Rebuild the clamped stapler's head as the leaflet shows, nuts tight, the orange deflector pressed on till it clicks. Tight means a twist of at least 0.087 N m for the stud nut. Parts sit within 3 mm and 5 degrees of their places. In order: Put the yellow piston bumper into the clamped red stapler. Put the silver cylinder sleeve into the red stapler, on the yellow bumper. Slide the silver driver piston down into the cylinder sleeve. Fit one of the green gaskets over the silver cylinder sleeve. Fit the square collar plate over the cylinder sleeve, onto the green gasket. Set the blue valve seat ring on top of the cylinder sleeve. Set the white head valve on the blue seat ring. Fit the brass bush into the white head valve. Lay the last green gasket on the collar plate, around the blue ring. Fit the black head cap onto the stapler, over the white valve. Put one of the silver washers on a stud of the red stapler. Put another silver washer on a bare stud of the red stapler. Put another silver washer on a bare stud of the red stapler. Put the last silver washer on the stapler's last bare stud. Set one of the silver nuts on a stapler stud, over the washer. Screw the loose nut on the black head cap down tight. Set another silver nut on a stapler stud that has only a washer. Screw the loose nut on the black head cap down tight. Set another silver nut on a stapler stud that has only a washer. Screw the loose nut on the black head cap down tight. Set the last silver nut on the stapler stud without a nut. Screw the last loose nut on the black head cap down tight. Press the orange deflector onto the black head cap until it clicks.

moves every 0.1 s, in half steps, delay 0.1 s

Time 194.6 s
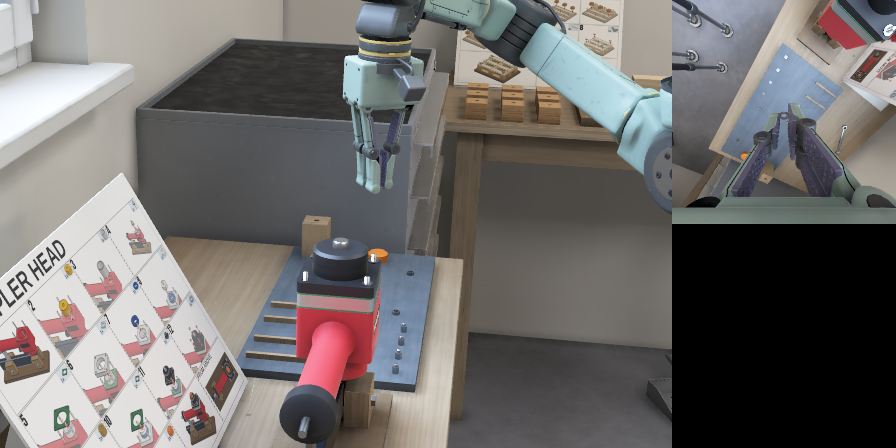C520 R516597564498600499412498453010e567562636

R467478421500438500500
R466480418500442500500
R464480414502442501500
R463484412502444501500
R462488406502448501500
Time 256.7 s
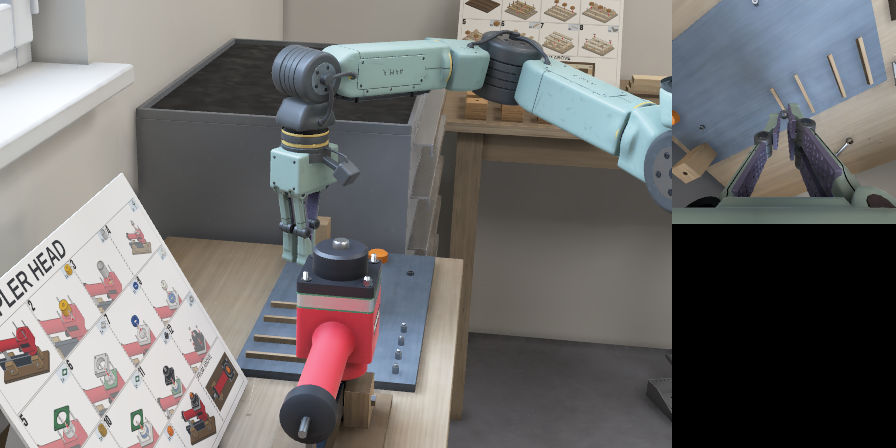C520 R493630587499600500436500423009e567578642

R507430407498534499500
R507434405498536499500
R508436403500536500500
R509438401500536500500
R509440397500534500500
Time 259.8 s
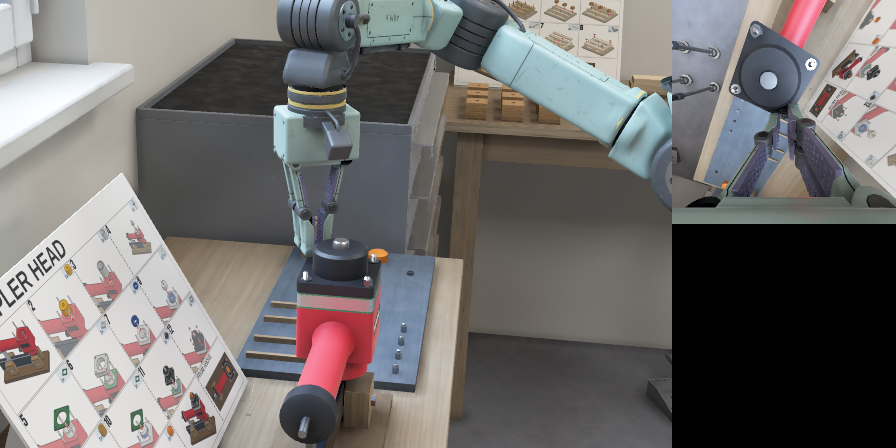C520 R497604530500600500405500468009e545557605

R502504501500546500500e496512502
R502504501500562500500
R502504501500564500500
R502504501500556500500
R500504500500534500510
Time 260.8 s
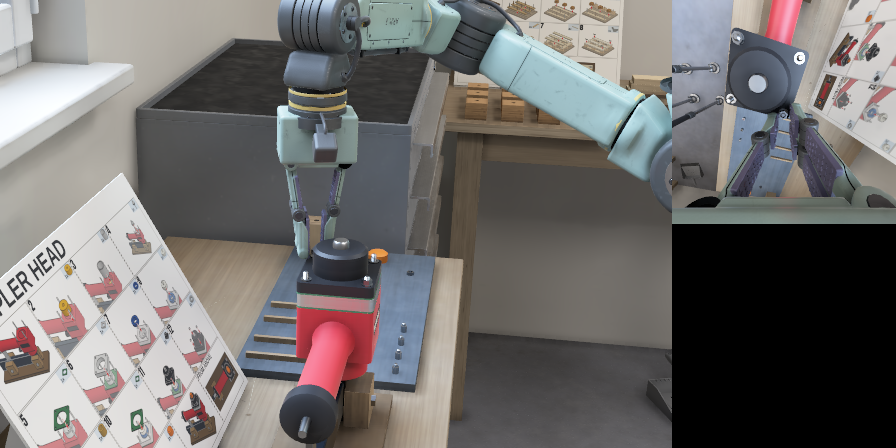C520 R497605530500600500402500478014e544559606

R495502497500412500494
R498502499500484500500
R503500502502556501500
R507500504502602501497
R508500502500612500500
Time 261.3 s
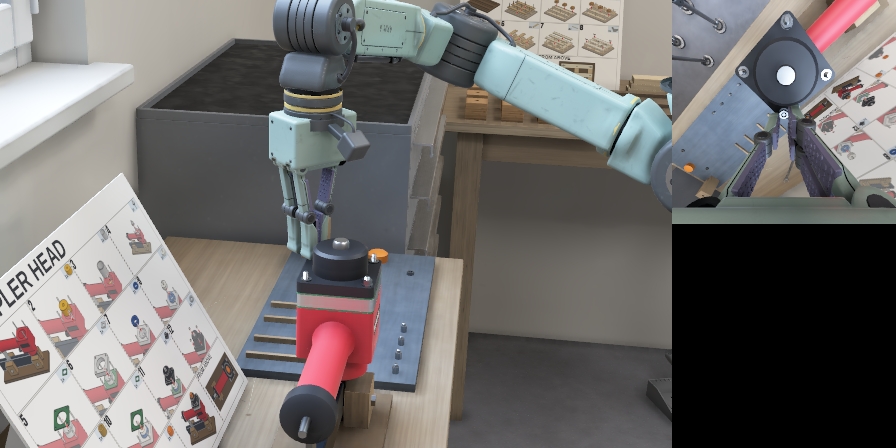C520 R497605530500600500416500446010e543563606

R507500500500610500500
R505500499500594500505e508486502
R501500498500524500500
R494500499500444500500
R493500500500398500500
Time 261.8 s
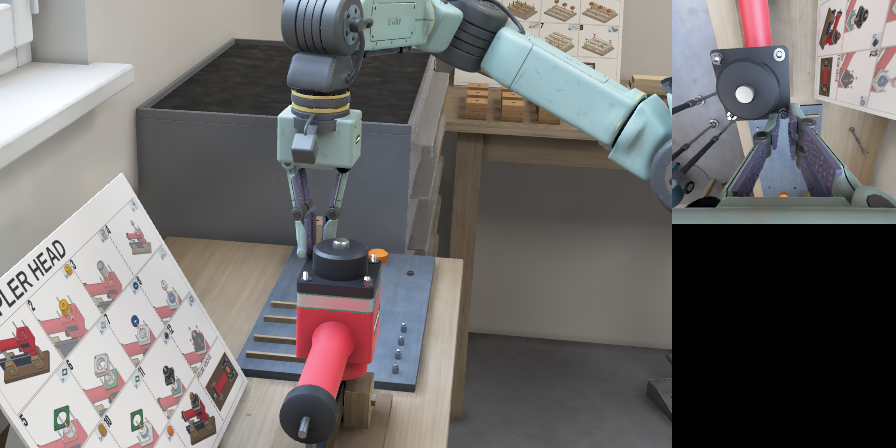C520 R498605530500600500402500518014e545558606

R492500498500386500500
R493500496500390500500
R495502497500406500494
R500500500500476500500
R503500502500554500500
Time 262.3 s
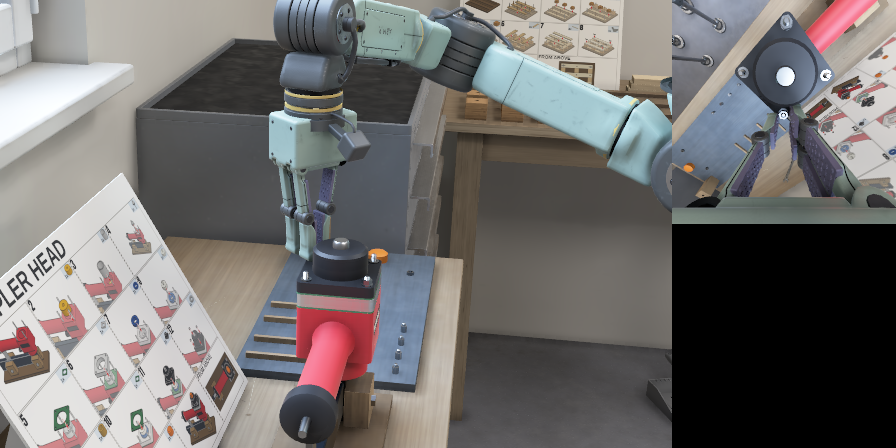C520 R496605530500600500426500433013e542565605

R507500504500602500497
R508500502500614500500
R507498500500614500500
R505498499500594500505
R501498498500522500500
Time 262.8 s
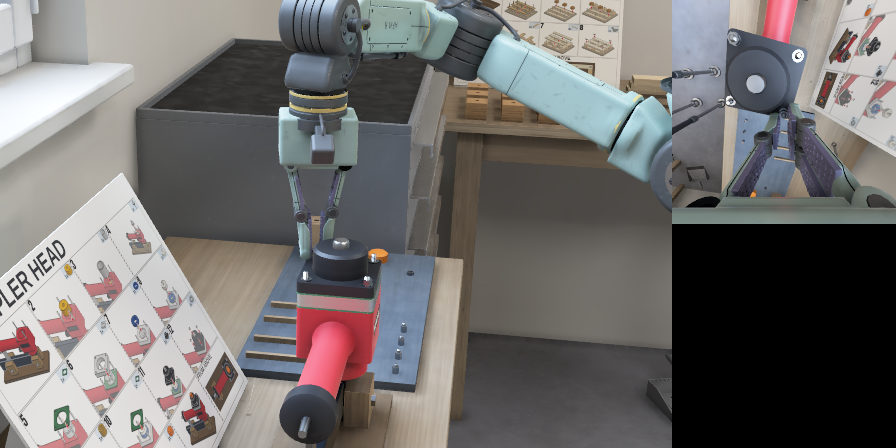C520 R498606531500600500400500502009e545560606

R496498500500446500500
R493500500500400500500
R492502498500388500500
R493502496500388500500
R493500496500406500494
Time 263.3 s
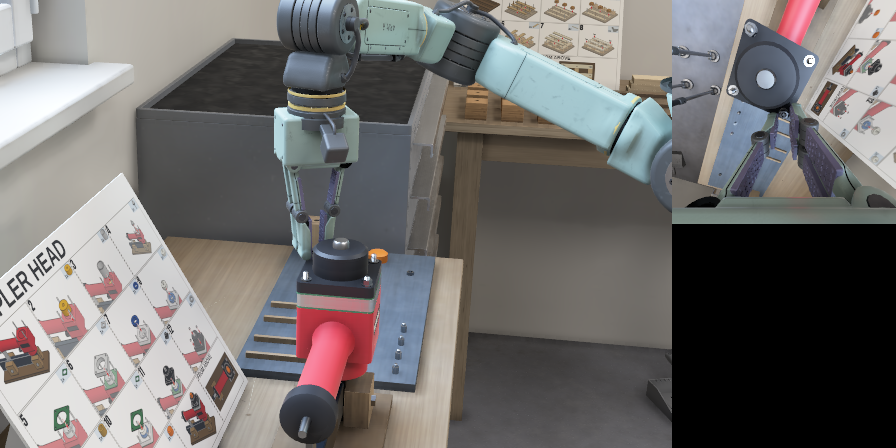C520 R497605530500600500407500463015e543563606

R498500499500478500500
R503500502500556500500
R507500504502602501500
R508500502500612500500
R506500501500612500500
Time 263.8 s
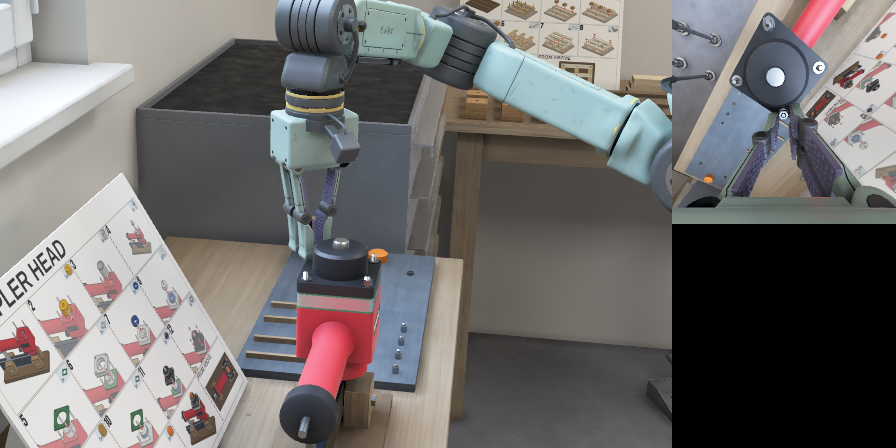C520 R497606530500600500407500463012e543563606

R504500500500594500504
R500498500500522500500
R495498501500444500500
R493500500500400500500
R492502498500388500500
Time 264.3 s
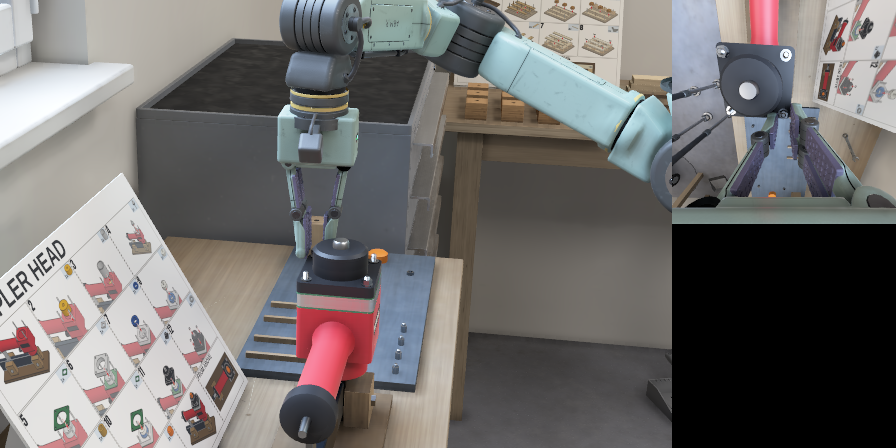C520 R498605531500600500400500502015e544560606

R493502496500390500500
R495500497500404500493
R498500499500476500500
R503500502500556500500
R507500504500600500500
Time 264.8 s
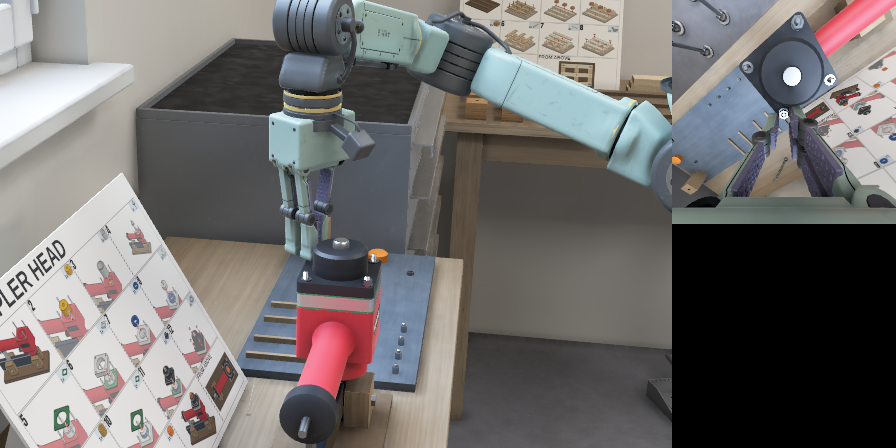C520 R496606530500600500425500433011e541566605

R508500502500612500500
R507500500500612500497
R505500499500596500505
R501500498500524500500
R496498500500444500500
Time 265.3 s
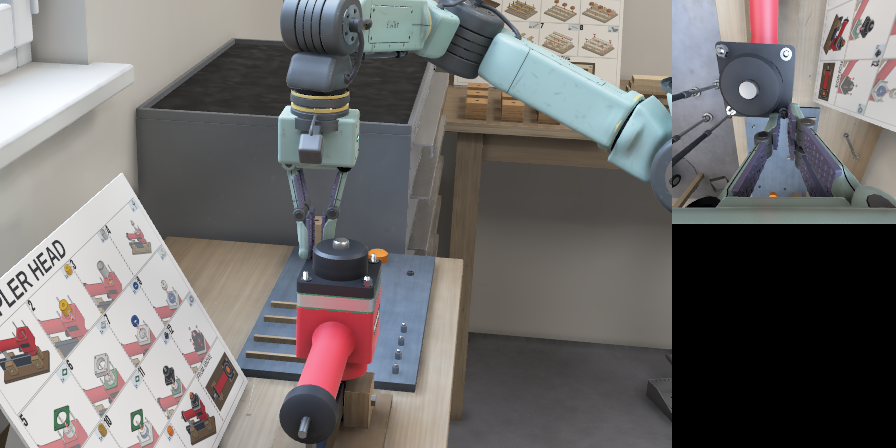C520 R498606531500600500402500519010e545560607

R493500500500398500500
R492500498500386500500
R493500496500388500500
R495500497500408500494
R498502499500476500500
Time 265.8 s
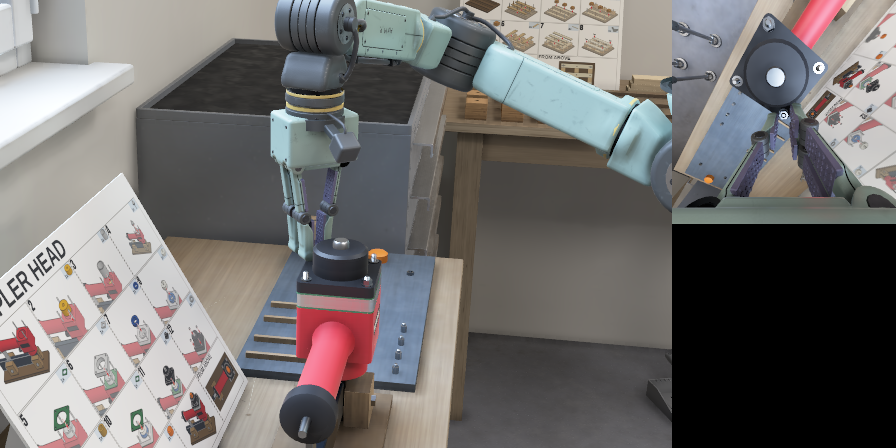C520 R497605530500600500416500446015e542565606

R503500502502554501500
R507500504502600501500
R508500502500614500497
R507498500498612499497
R505498499500594500505
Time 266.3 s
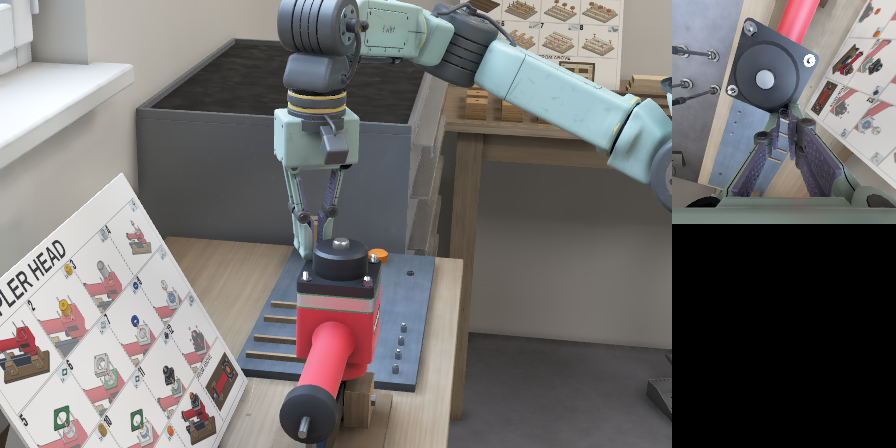C520 R497606531500600500402500482010e543563606

R501498498500522500500
R496498500500444500500
R493500500500400500500
R492502498500388500500
R493502496500388500500
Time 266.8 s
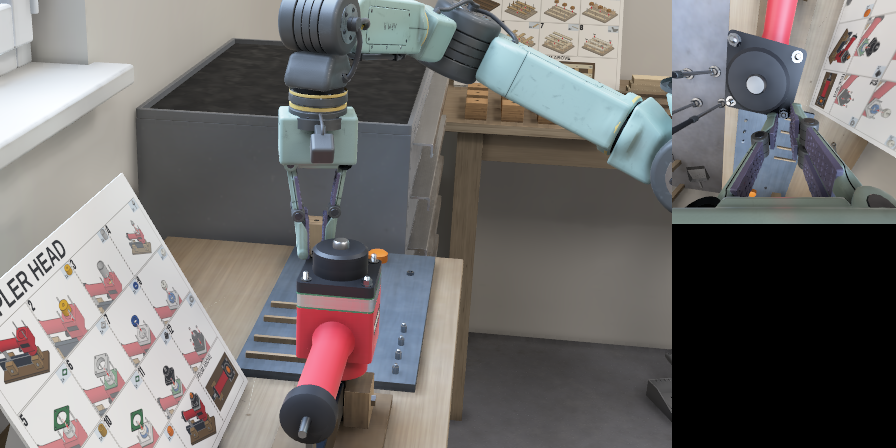C520 R497605531500600500402500482015e543563606

R495500497500400500500
R497500498500436500500
hold
hold
R500500500500500500500
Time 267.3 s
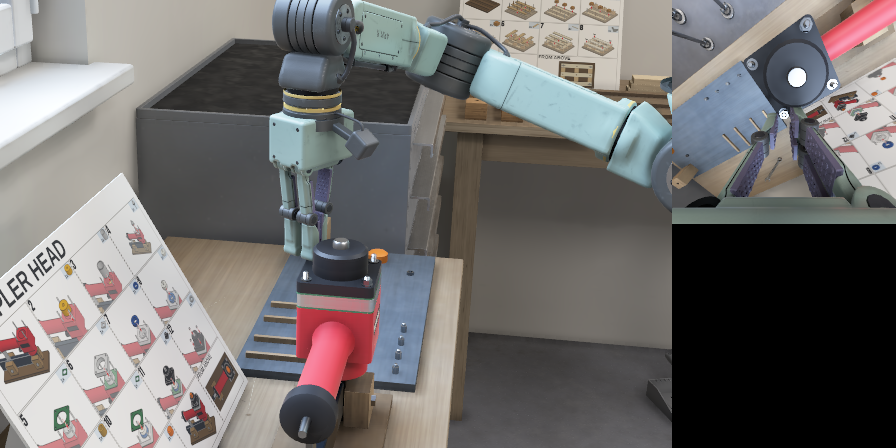C520 R496605530500600500435500424015e541568605

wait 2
R503500502500542500493
R505500503500584500500
R507500504500610500500
R508500502500612500500
R506500501500612500500
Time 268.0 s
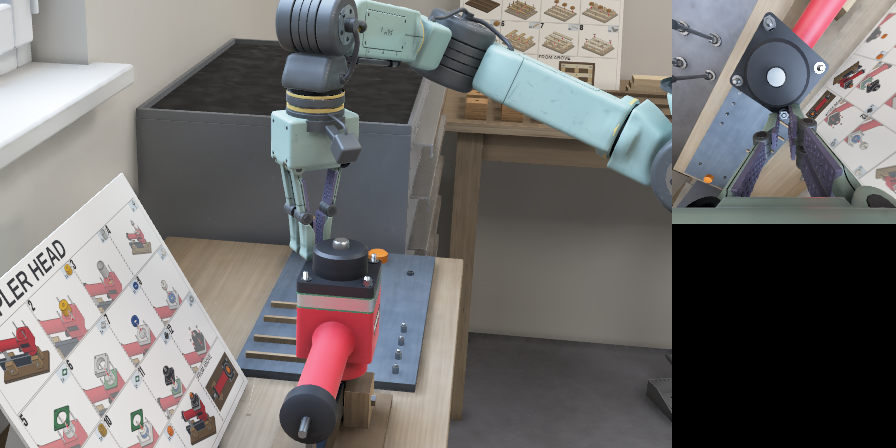C520 R497606530500600500407500463011e542564606

R506500501500596500504
R500498500500520500500
R496498500500444500500
R492500498500400500500
R492502498500388500500
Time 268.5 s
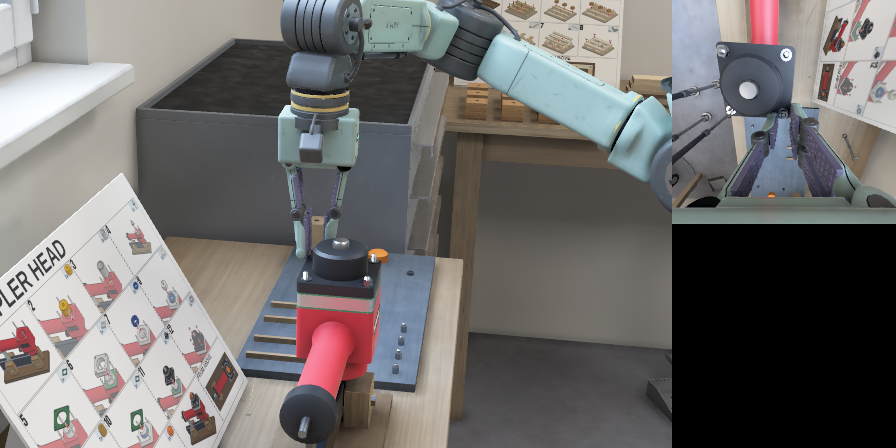C520 R498605530500600500400500502015e544562607

R493500496500388500500
R495500497502404501493
R500500500502480501500
R503500502500556500500
R507500504500602500500
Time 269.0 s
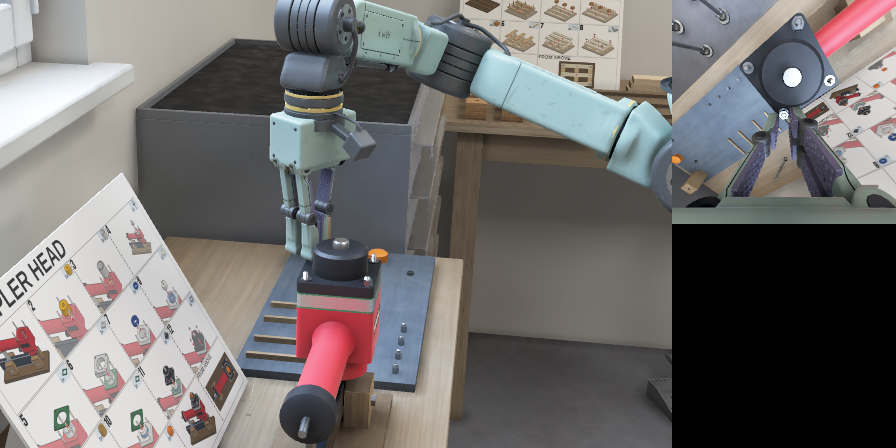C520 R497605530500600500426500433011e541567605

R508500502500612500500
R506500501500610500500
R504500500500594500505e513468501
R500500500500522500500
R496500500500444500500
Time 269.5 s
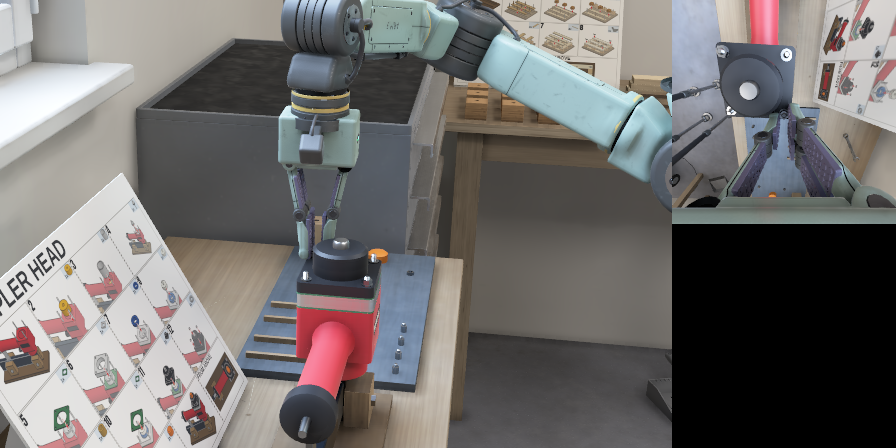C520 R498606531500600500402500518011e545560607

R494500499500398500500
R492500498500386500500
R492500498500388500500
R495500497500406500493
R498500499500478500500
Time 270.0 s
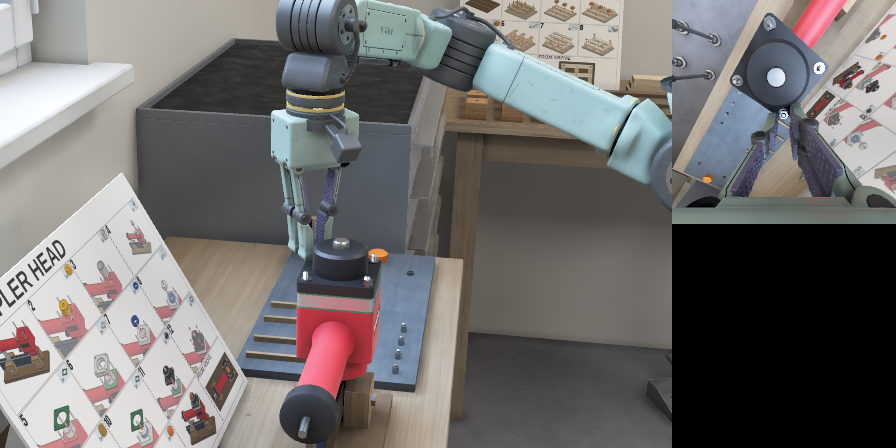C520 R497605530500600500416500445015e542565606

R503500502500554500500
R507500504500602500500
R508500502500614500500
R508500502501612498497
R505500499501592498505
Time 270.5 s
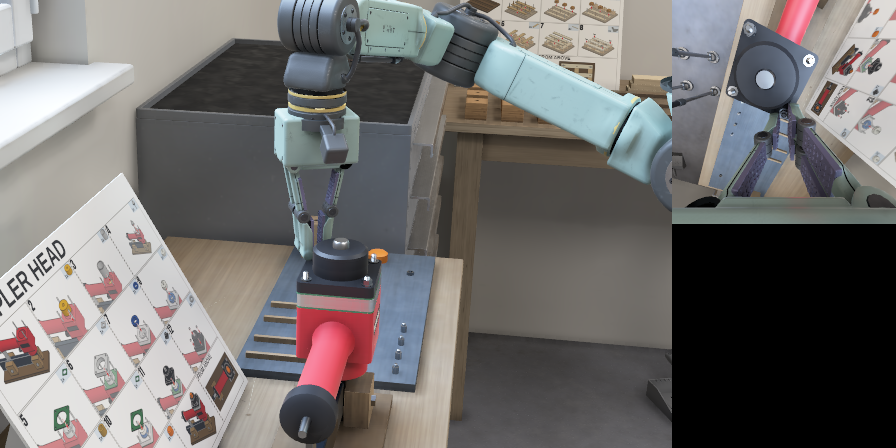C520 R498606531500600500401500483010e543563607

R500500500500524500500
R496500500500444500500
R493500500500398500500
R492500498500386500500
R493500496500388500500
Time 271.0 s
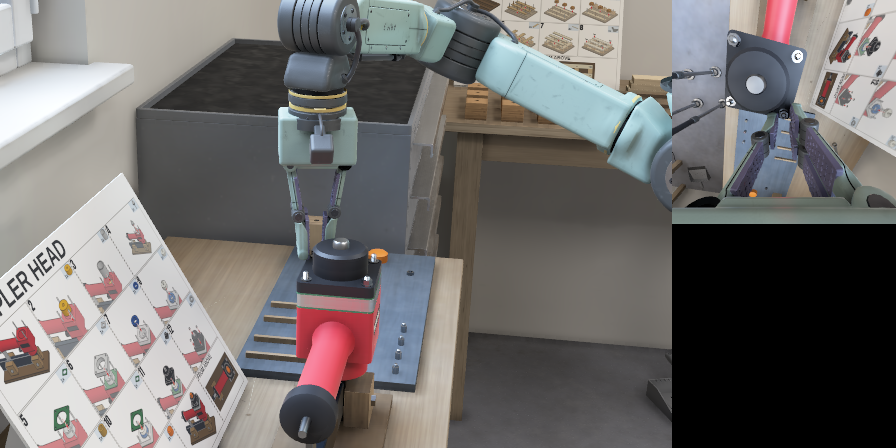C520 R497605530500600500402500483015e543563606

R495500497500406500494
R500500500500480500500
R503500502502556501500
R507500504502602501496
R508500502500614500500
